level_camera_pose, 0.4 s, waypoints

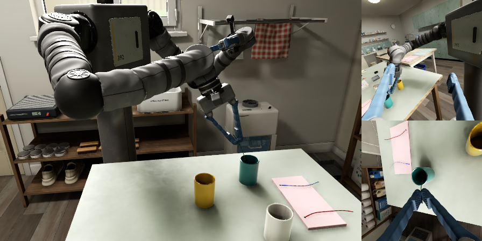R 157 356 711, 45 89 -10, -88 42 -21, 0. L 118 137 1046, -66 7 -75, -69 36 63, 124. Camera 1279, -1 38 92, 100 2 0
R539589428545589490412542479000 L529534512434507425431536563124

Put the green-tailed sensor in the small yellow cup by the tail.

R540567426532595503407532485000
